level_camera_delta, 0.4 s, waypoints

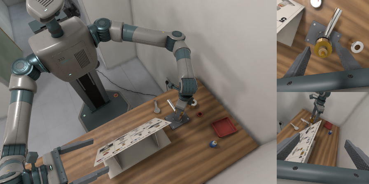R -201 633 115, 78 47 42, 58 -28 -76, 128. L 175 923 416, 0 100 0, 46 0 89, 71. Base. Camera 1078, -7 86 51, 100 8 0

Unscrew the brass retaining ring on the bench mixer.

R500500500500500500500 L500513500500500500500 B500500500
